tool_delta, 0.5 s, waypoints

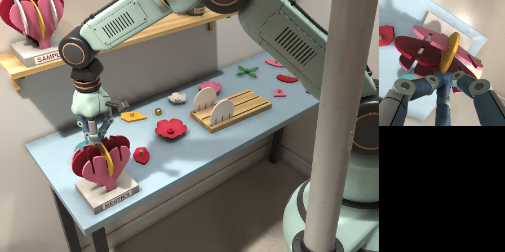R -231 589 753, 0 100 0, -78 1 -63, 0, tips 0 -4 145, 5 5 146, -5 5 147. Base. Camera 1545, 0 59 81, 100 -1 0

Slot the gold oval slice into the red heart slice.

R501500512500500500542t500526481i468480468m534478466 B500500500
